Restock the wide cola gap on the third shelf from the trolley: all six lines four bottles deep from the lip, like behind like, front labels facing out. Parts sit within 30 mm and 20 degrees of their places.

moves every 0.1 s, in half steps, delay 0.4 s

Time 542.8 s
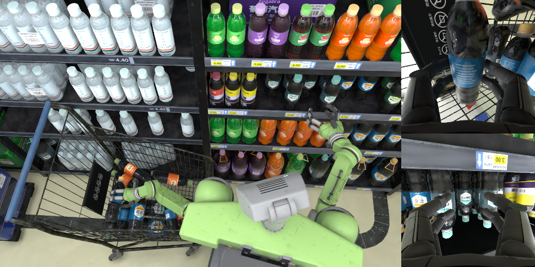C562 R608820439478526594403500478059t519462647i518538646m482537647r482463646e600858330 L369930379417556495556582491056t518534646i518462646m482463646r482534646e484880341

hold
hold
R501484490503490503500t500496500i500504500m500504500r500495501 L505480504492502500500
R494468484505480504500t500491500i500509500m500510500r500490501 L509462513482506499500
R488446474509470506500t500486500i500514500m500515500r500485500 L514438525469510498500
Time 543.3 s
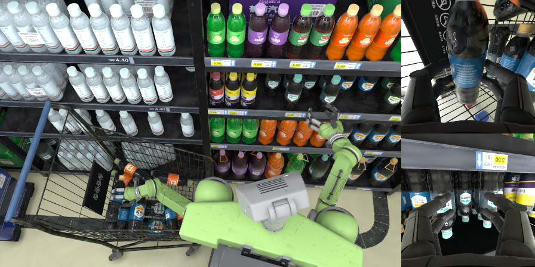C562 R608820439478526594403500478059t519462647i518538646m482537647r482463646e600858330 L370927379417555494556582491056t518534646i518462646m482463646r482534646e486880341

R482430466512462509500t500484500i500517500m500517500r500483500 L518422532458512495500
R476412458515454512500t500488500i500513500m500513500 L527406538450514493500
R471402453517448513500 L537398545447516490500
R475406454516450511500 L547392548447518488500
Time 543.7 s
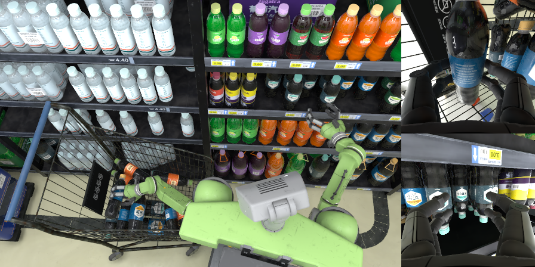C562 R606814437466522591406498465077t519453647i518546647m482546647r482454647e603856332 L372921382417555491556580478056t518534646i518462646m482463646r482534646e486879342

R480420457514456508500 L555390550450518486500
R487440465512466508500 L561390552454516487500
R492458475509478506500 L565394551458516488500
R496476484505488504500 L571398552463516490500
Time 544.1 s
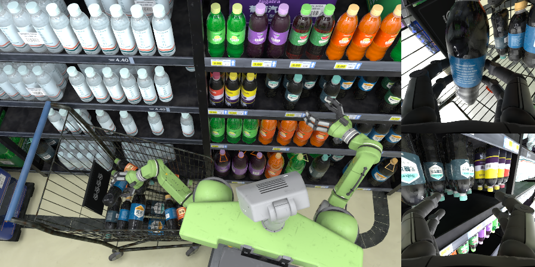C562 R599795428436509576423497436101t519442647i518558647m482559647r482442647e612848338 L379901391420556480556561445056t518534646i518462646m482463646r482534646e483875348

R500490492 L577404552469516492500
L585410554477516494500
L591418556483518495500
L597430555489518495500
